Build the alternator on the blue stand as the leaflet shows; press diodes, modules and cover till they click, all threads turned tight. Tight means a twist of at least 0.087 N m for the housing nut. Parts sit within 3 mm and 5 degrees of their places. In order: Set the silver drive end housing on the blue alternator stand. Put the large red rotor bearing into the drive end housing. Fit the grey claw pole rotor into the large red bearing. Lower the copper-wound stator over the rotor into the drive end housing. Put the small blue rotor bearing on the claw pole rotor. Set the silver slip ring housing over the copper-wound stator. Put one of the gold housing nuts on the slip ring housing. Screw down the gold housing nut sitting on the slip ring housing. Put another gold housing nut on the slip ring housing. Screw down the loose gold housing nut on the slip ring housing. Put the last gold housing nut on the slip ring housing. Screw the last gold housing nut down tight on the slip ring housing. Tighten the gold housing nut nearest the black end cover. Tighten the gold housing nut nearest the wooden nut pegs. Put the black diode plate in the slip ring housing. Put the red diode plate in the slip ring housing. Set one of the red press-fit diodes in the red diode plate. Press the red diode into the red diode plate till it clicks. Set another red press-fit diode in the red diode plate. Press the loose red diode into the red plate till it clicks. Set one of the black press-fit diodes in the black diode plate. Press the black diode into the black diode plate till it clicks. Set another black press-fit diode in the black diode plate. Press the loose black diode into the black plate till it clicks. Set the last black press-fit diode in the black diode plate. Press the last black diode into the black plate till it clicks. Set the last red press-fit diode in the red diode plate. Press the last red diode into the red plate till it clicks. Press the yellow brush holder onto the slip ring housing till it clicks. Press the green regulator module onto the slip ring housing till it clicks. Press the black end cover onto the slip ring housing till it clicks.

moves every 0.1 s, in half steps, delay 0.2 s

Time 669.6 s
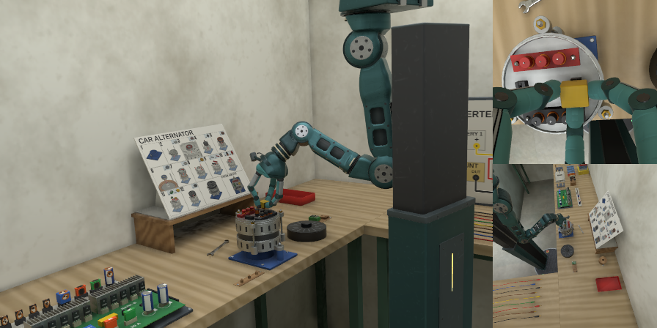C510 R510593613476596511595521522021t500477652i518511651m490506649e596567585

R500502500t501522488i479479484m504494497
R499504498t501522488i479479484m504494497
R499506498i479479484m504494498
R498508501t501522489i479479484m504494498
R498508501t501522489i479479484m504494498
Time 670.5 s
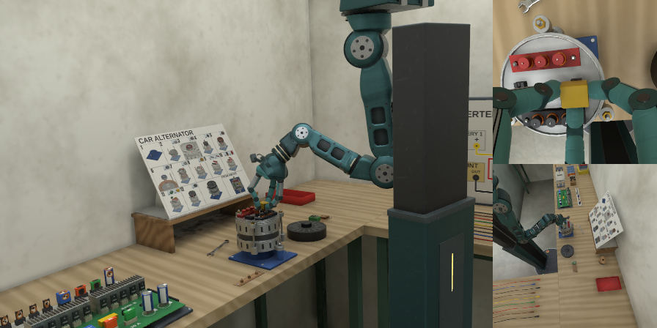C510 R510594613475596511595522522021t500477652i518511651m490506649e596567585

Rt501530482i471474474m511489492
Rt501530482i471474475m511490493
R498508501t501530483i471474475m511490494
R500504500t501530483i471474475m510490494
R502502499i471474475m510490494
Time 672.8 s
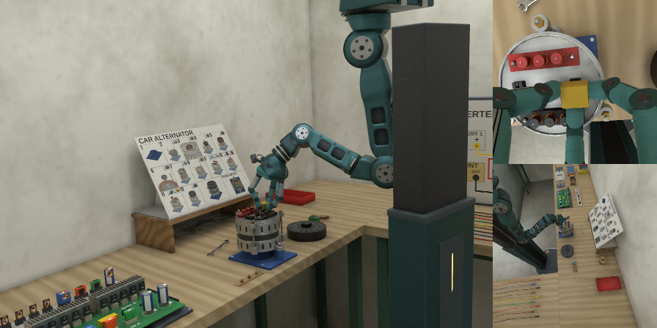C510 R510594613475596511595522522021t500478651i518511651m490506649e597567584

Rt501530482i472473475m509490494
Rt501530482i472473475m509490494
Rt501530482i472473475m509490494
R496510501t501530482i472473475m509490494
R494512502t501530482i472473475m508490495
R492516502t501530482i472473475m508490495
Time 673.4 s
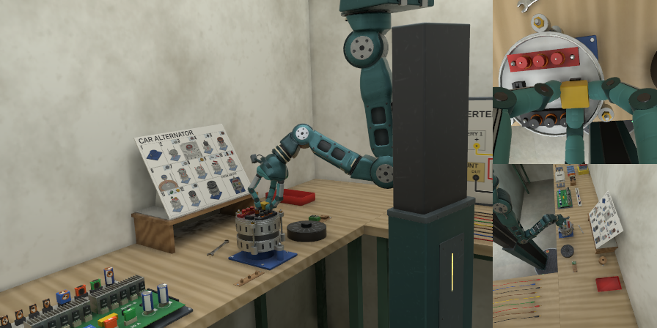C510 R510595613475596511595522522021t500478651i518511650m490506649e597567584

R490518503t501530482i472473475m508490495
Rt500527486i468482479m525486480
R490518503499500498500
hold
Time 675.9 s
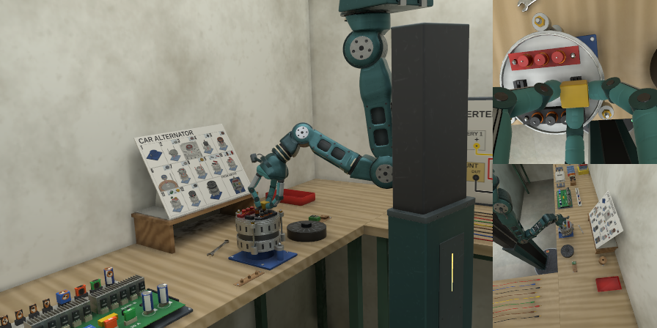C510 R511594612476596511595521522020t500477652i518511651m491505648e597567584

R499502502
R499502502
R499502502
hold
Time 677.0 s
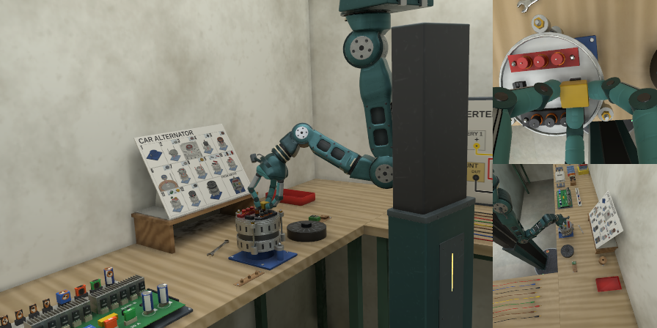C510 R510594613476596511595521522021t500477652i519511651m491505648e596567585

R499502498t500524488i472483482m519489486
R499502496t500522490i475485485m516490489
Rt500524488i473483482m519489486
Rt500527486i470482479m522487483
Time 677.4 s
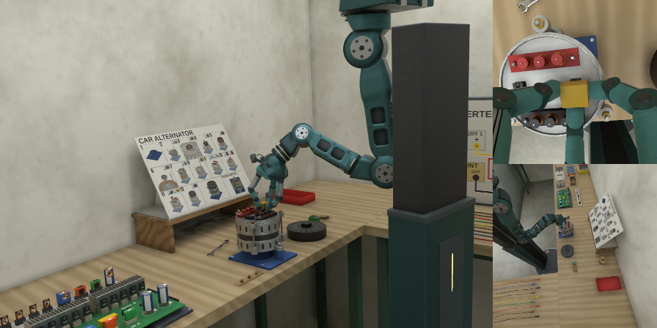C510 R510594613476596512595521522021t500477652i519511651m491505648e597567585

Rt500528484i468481477m523486481
R499504498i468481477
Rm523486482
Rm523486482
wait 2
R499500498
R499498496
hold
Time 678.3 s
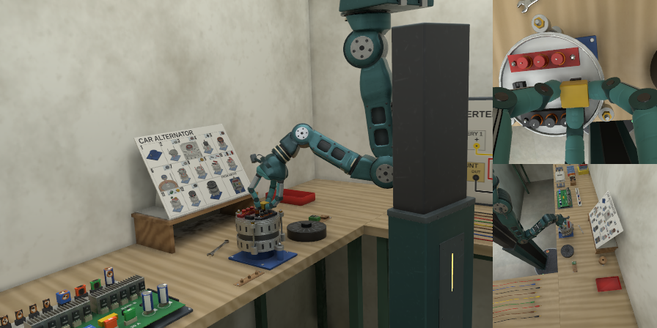C510 R510594613476596512595522522020t500477652i519511651m491505648e597567585

R498498499
hold
hold
R500502500t500522489i474484484m517490488
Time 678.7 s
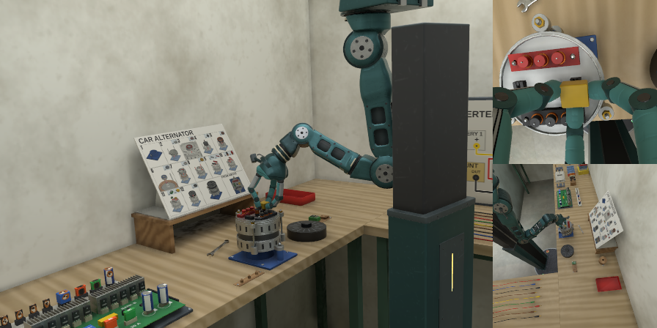C510 R510594613476596511595521522020t500477652i519511651m491505648e596567585

Rt500520491i477485487m514491491
Ri477485486
Ri477485486
Rt500523488i474483483m517490487
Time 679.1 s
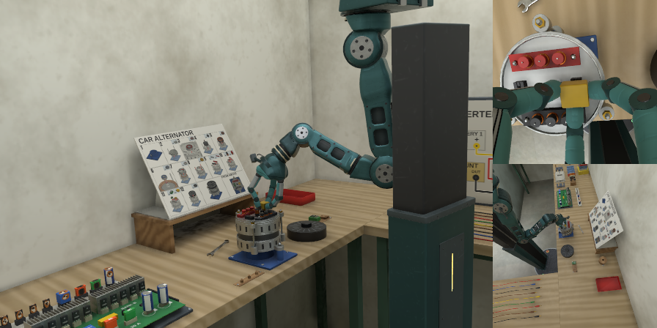C510 R510594613476596512595521522021t500477652i519511651m491505649e597567585

Rt500526486i471482480m520488485
Rt500528484i468480477m523486482
R498502499t500525486i471482480m520488485
R497502497t500528485i468480477m522486482
Ri468480477
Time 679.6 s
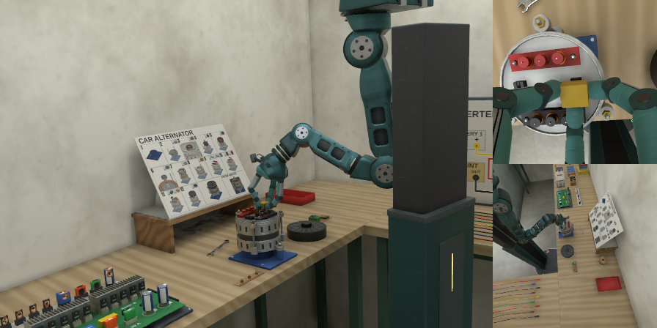C510 R510594613476596512595521522020t500477652i519511651m491505648e597567585

Ri468480477
Rt500525487i471481480m520488485
Rt500521490i476484485m515491490
Rt500524488i473482482m518489487
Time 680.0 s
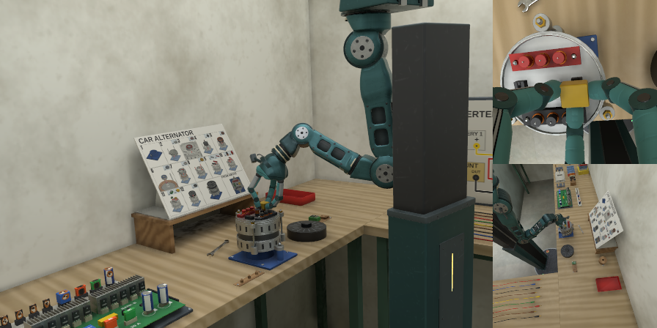C510 R510594612476596512595521522020t500477652i519511651m491505648e597567585

Rt500526486i470481479m521487484
Rt500528484i468480476m522487482
Ri468480477
Ri469480477m522487483
R498504499i469480477m522487483
Ri469480477m522487483
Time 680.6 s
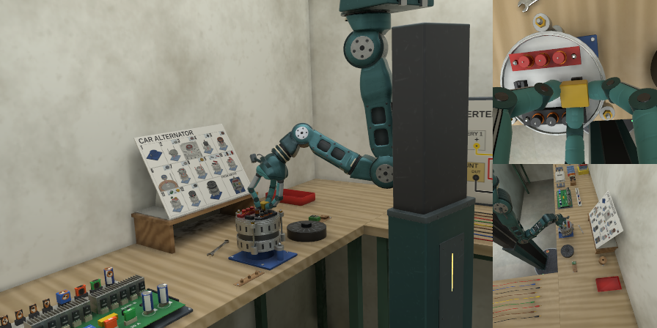C510 R510594612476596512595521522020t500477652i519511651m491505648e597567585

R498506499i469480477m522487483
Ri469480477
R498508499i469480477
Ri469480477
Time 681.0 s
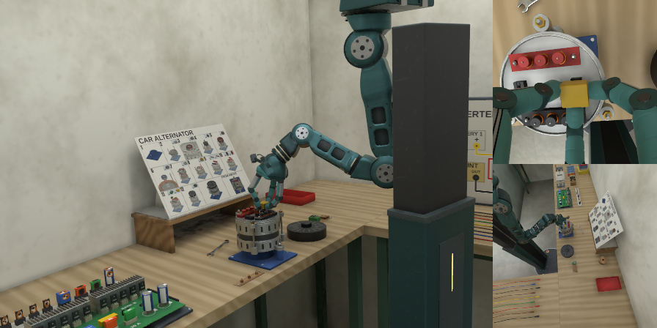C510 R510594613476596512595522522020t500477652i519511651m491505648e597567585

Ri469480477
R497506497i469480477
Ri469480477
Ri469480477
Ri469480477
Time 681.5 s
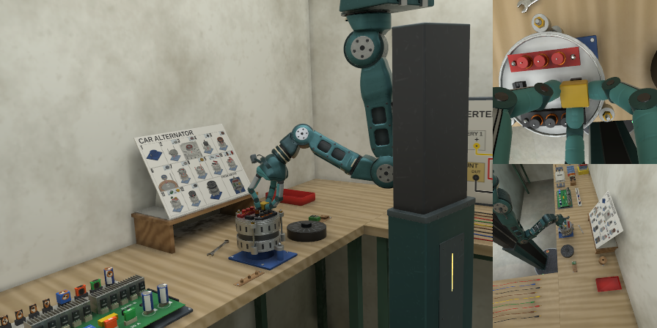C510 R510594613475596512595522522020t500477652i519511651m491505648e597567585

R496510499i469480477
R492514502i469479477m521487483
R488520503i469479477m522487483
R487526506i469479477
R483530507t500527485i468482478m523487481
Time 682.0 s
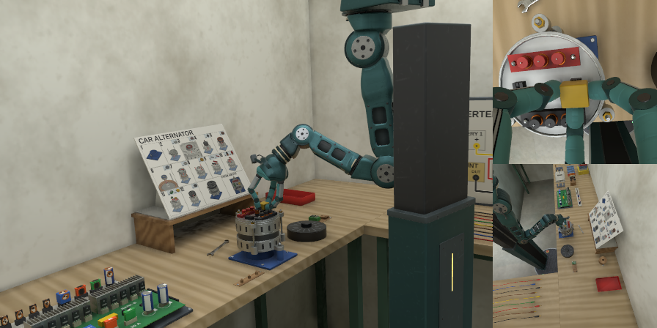C510 R510595613475596512595522522020t500477652i519511650m491505648e597567585

R481534507
R479534508
R481534507
hold
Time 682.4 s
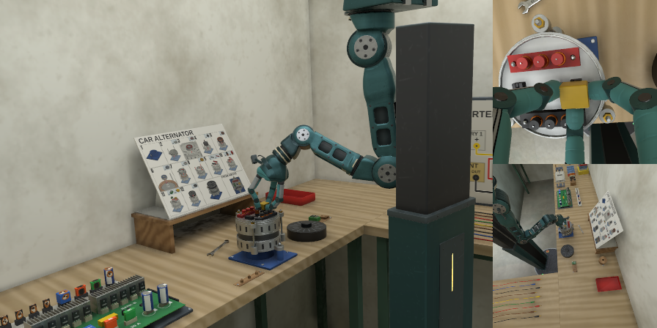C510 R510595613474596512595523522020t500477651i519511650m491505647e596567585

hold
hold
hold
hold
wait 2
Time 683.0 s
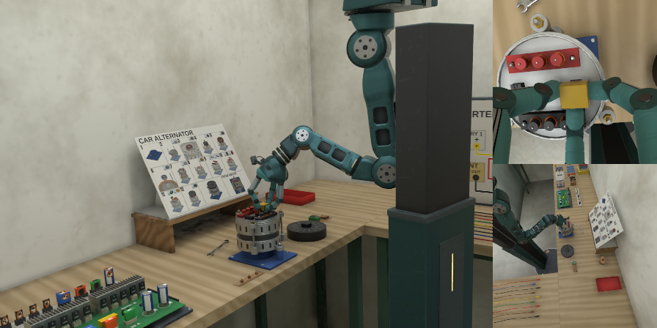C510 R510596613475596512595522522021t500477651i519511650m490506647e596567585

hold
hold
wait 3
R481530507
R479534508
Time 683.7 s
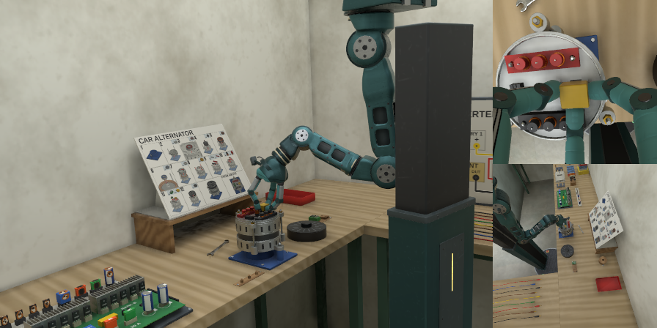C510 R510596613475596511595522522020t500477651i519511650m491505647e596567585

hold
R479532506
R486506504499500498500
hold
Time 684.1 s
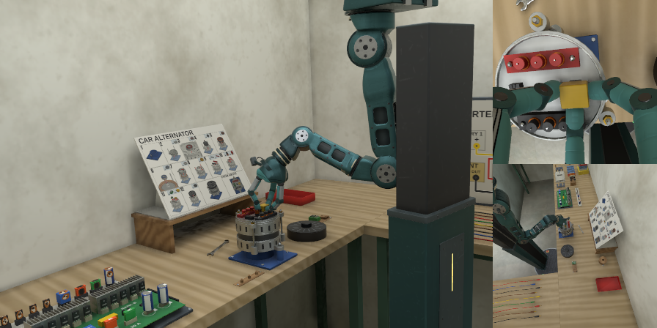C510 R510596613475596510595522522020t500477651i518511650m491505647e595567585

hold
hold
hold
Rt500497499i496498497m497502499
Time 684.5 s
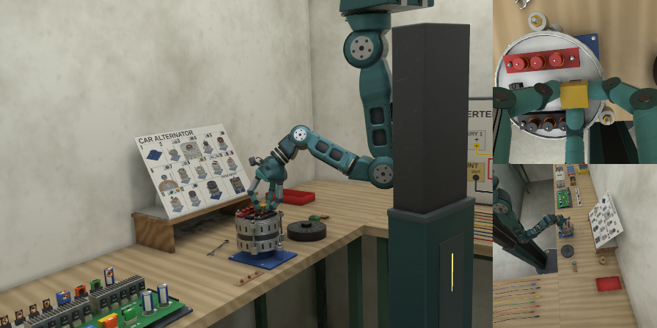C510 R510596613477597509595521523020t500477651i518511650m491505647e595568585

Rt500486500i508504499m493504499
Rt500486499i507504498
Rt500484499i508505498m492505499
Rt500499500i504502500m493504501
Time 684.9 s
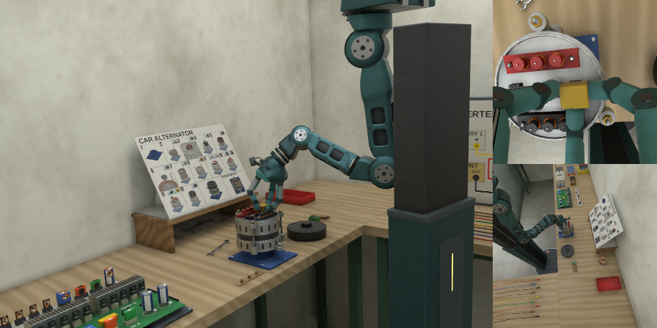C510 R510596613476597510595521523029t500470651i521512649m488507646e595568585

Rt500507501i500500502m495503504
Rt500510501i497498502m500500503
Rm505497502
Rt500503500
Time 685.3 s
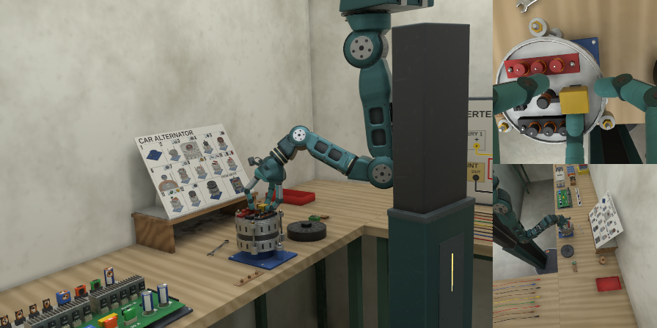C510 R509596614476597509595521523037t500467651i526515649m485508645e595568585

hold
hold
hold
R492498500
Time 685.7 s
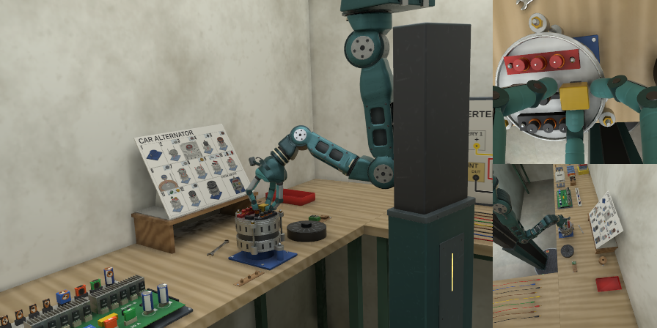C510 R510596613476597509595521523029t500471651i523513650m489506646e595568585

R492488500
R492476500
R494468500
R497474503499502498500m504498499
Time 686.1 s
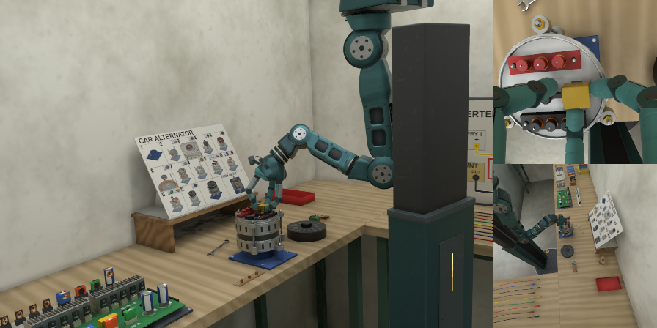C510 R509594613476597509595521523031t500471651i523514650m487508649e594568585

R499486504498502494500
R499492504498500492500t500499500i499500501m502499500
R497492503498500492500t500499501i499499502
R496492501498500492500t500498501
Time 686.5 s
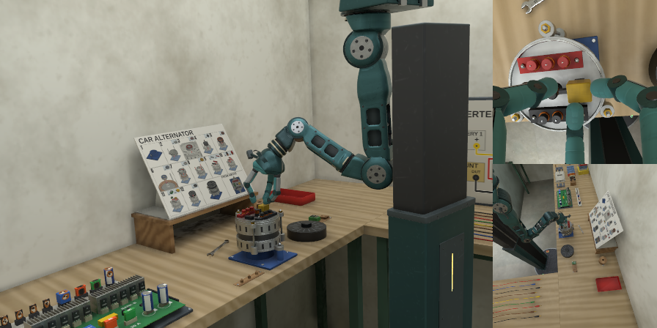C510 R509590613480597509596518522028t500471651i523513650m490506648e590568588

R498492501497500490500
R499492502495500491500
R499494502496500493500
R499494502496500493500
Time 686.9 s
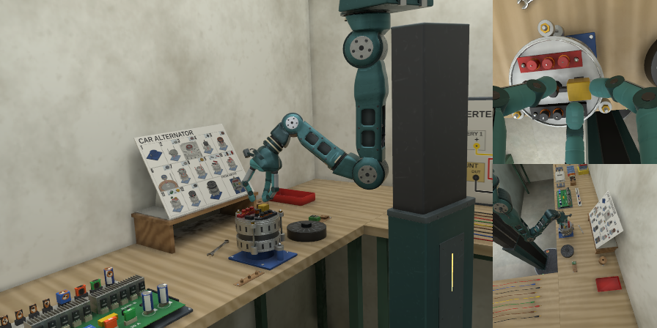C510 R508588614486599506597512521028t500470652i522513652m491505648e584568590

R498492501498500492500
R498492501498500492500
R498494501498500492500
R497492503496500493500
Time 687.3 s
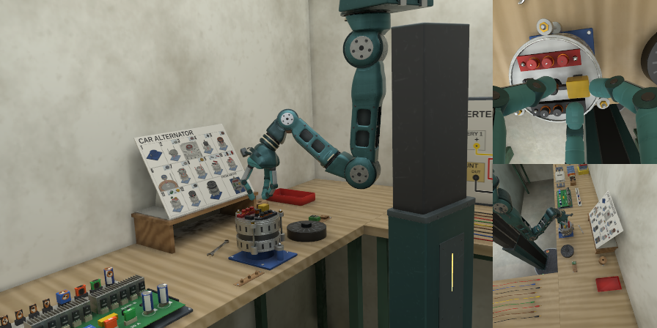C510 R508587614491600504597508521028t500469652i522513652m491505648e580568592

R499492502496498493500
R499492502495500491500
R499494502498500492500
R498496501499500496500
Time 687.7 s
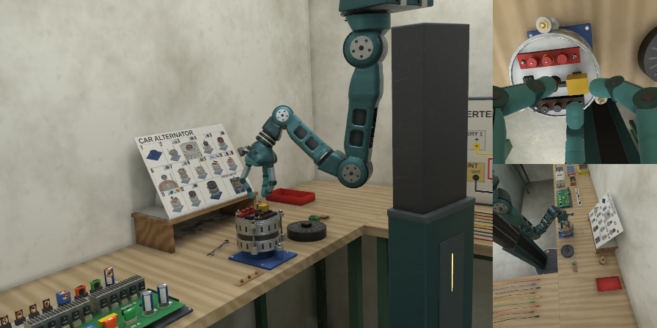C510 R508585614497600501598502521028t500469652i522513652m491505648e574568595

hold
hold
hold
R514508521500498500500t500499500i505503500m482510505
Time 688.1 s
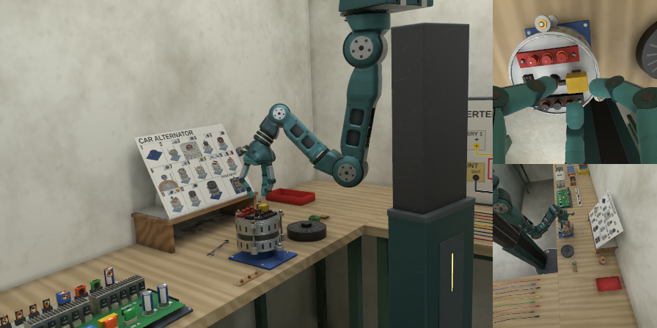C510 R508585614499600501598501521028t500469652i522513652m491505648e573568596

R530518544
R547528568499496498500
R560536585
R567538594500496500500
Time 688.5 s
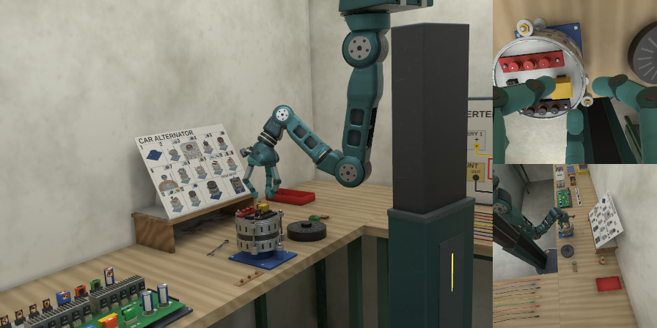C510 R513588623500600501597500523044t500469652i526515652m475514652e576568596

R569540595500494500500
R567540596500494500500
R566538596501496498500
R567538596501496498500
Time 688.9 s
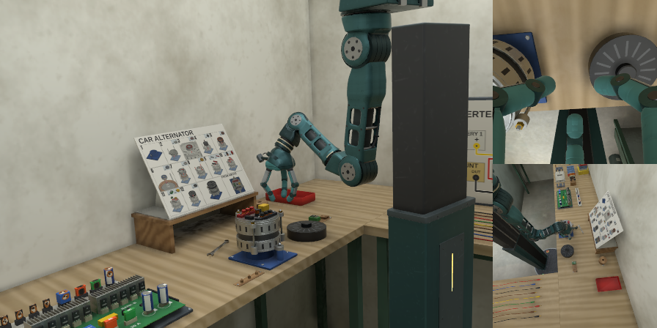C510 R528597643499600500596501527046t500469652i527516652m473516652e579568599

R569540595501494498500
R567540596502494499500
R567538596502496499500
R564536592501496498500
